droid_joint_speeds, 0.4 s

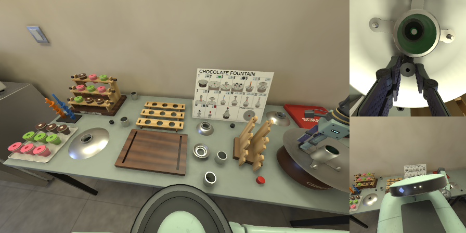R joints 94 102 -84 73 -80 99 -74, 563 -501 128, 0 0 -100, -82 57 0, 23. Torso joints 619. Base. Camera 236 10 550, 70 9 -71, 12 -99 0

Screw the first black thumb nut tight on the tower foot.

[0.01, 0.03, -0.04, 0.01, 0.04, -0.03, 0.86, 0.87, 0.000, 0.000, 0.000, 0.000]
